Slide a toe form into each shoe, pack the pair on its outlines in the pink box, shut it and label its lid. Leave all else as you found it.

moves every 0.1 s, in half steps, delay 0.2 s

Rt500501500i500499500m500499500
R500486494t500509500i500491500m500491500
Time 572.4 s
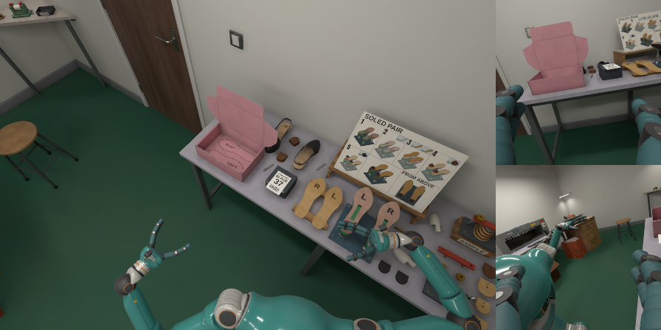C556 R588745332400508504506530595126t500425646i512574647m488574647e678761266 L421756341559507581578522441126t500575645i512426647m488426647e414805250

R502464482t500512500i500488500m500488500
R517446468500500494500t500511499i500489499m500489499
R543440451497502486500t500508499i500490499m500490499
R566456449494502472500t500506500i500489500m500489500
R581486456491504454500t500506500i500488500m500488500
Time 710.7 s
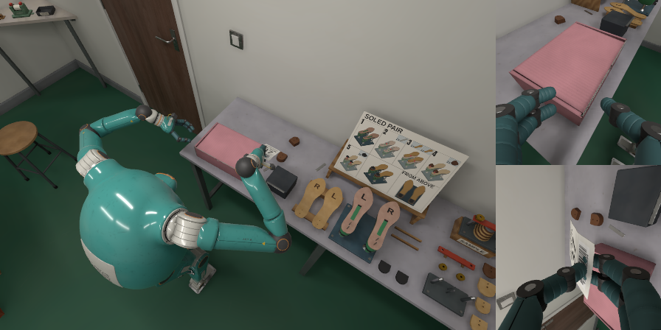C556 R511727422530565570472576442000t500501641i512514647m488513647e525737333 L422755471578563495495499400054t500536646i512465646m488465646e306741461

R416496567e492458595
R416506567e484464596
R416512567501498502500e477462590
R418524566e467476588
R422538565e465484580
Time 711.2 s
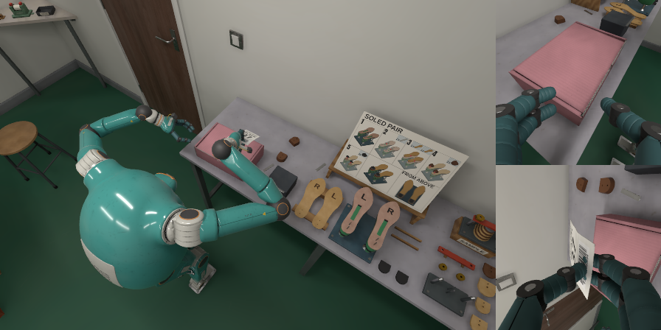C556 R489724440528564572473577442000t500501641i512514647m488513647e524724359 L422755471578563495494499400054t500536646i512465646m488465646e306741461

R429552560e461500571
R439568552
R452578542
R471576526
R488560513
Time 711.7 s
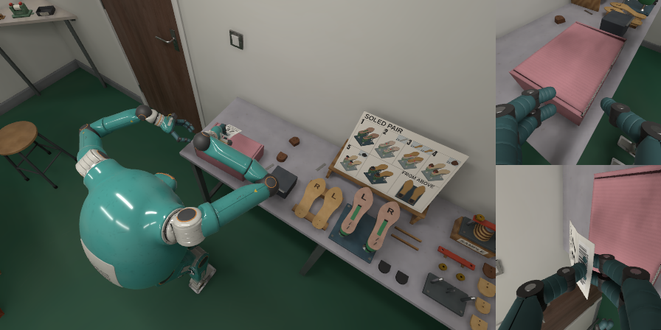C556 R468736456527564572473577442000t500501641i512514647m488513647e514722379 L422756471578563495495499400054t500536646i512465646m488465646e306741461

R497534503
hold
R500502500
hold
R500502500498500501500
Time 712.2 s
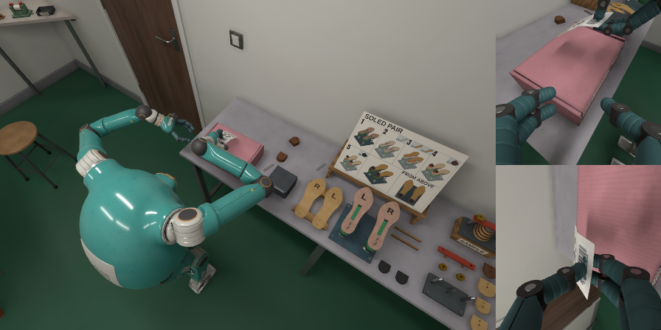C556 R464748460527564572473577442000t500501641i512514647m488513647e511730381 L422755471578563495494500400054t500536646i512465646m488465646e306741461

R501510504493500505500
R506522510487500510500
R509536518477500513500
R510544520472500517500
R508544516473500519500
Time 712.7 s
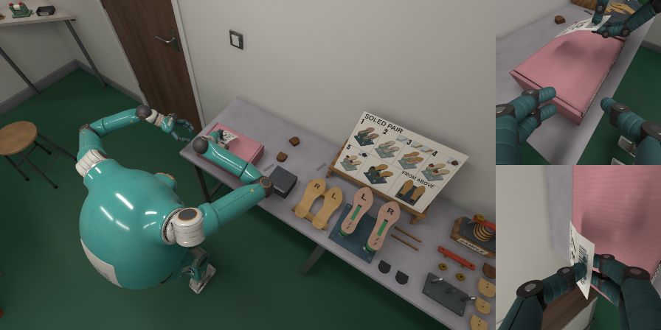C556 R465751461525568569470573438000t500501641i512514647m488513647e511731381 L422755471578563495494499400054t500536646i512465646m488465646e306741461

R507542512475500518500
R502538506476500516500
R497532499479500512500
R498528494483500511500
R498528494485500510500
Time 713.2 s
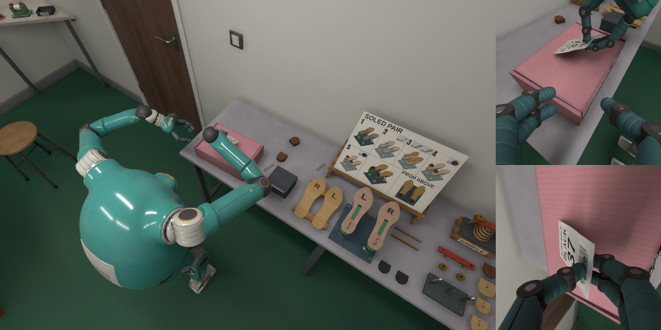C556 R466763464513586549461550423000t500501641i512514647m488513647e508733383 L422755471578563495494499400054t500536646i512465646m488465646e306741461

R497524497487500510500
R497516497490500506500
R499508498
hold
hold
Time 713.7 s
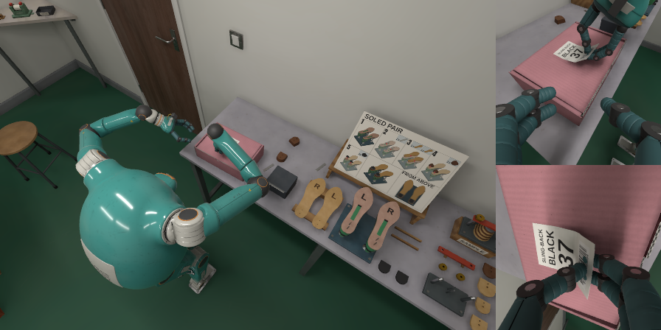C556 R465770462505593537457535417000t500501641i512514647m488513647e507735384 L422755471578563495494499400054t500536646i512465646m488465646e306741461

hold
Rt500491502i500499500m500500499
Rt500490503
Rt500487505i500499500
Rt500487504
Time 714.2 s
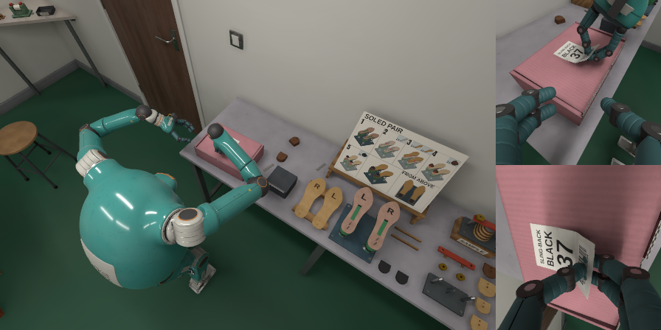C556 R465770462505593537457535417000t500500641i512513647m488513647e507735384 L422755471578563495494499400054t500536646i512465646m488465646e306741461

Rt500487504
Rt500486503i500501500
Rt500486503i500502500
Rt500486502
Rt500486501i500502500
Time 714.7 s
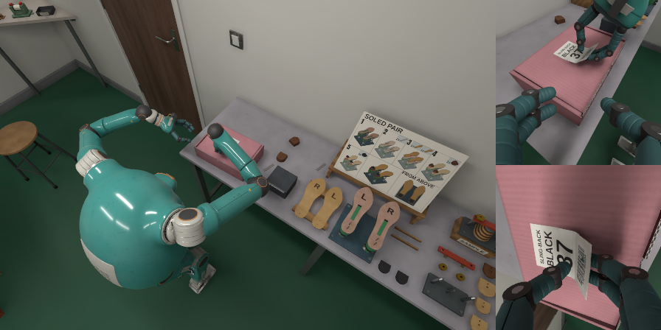C556 R465770462505593537457535417016t500480648i512512647m488513646e507735384 L422755471578563495494499400054t500536646i512465646m488465646e306741461

Rt500486500
Rt500486500m500500501
Rt500486499i500501501
R500500500499500503500t500489500i500500501
R500500500495500504500t500492500i500499501m500499500
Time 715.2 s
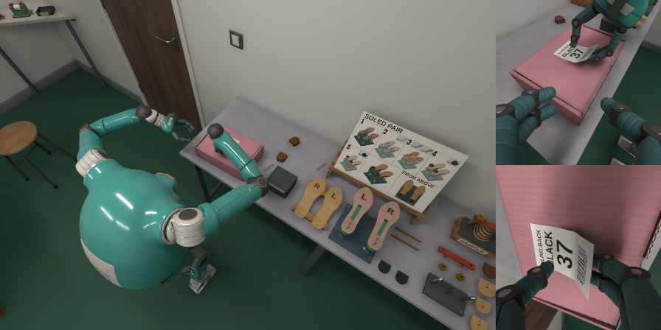C556 R465770462505593537457535417038t500458649i512514646m488513646e507735384 L422755471578563495494499400054t500536646i512465646m488465646e306741461

R500500500493500505500t500494500i500498500
Rt500494500i500497500
Rt500494500i500498499
R500500500498500501500t500495500
R501500502491500505500t500495499i500501498
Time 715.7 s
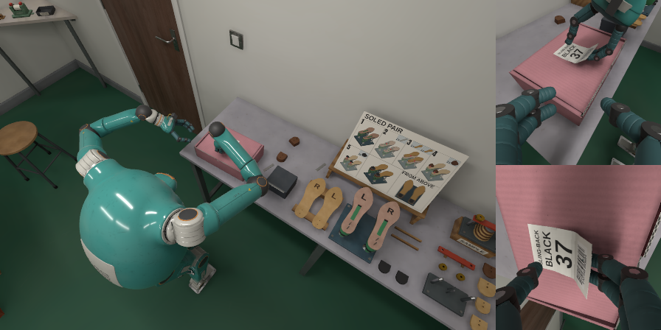C556 R465770462503594533456531416051t500445649i512512647m488513647e506734385 L422755471578563495494499400054t500536646i512465646m488465646e306741461

R501502504485500510500t500494499i500503499
R501504504476500516500i500504499
R501504504471500520500t500496500i500505501
R501502504469500520500t500496499i500504502
R501504504470500518500t500496499i500500502m500500499
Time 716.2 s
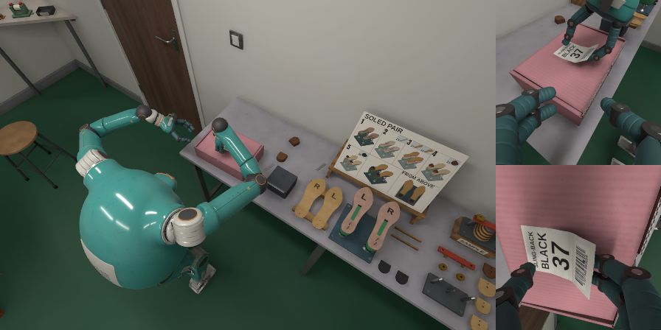C556 R465771462496597523454518413060t500436648i512513645m488513647e504733387 L422755471578563495494499400054t500536646i512465646m488465646e306741461

R501502504476500516500t500495499
R501502504483500511500i500497500m500500499
R501502502491500505500t500495499
Rt500492497
Rt500490496m500500501
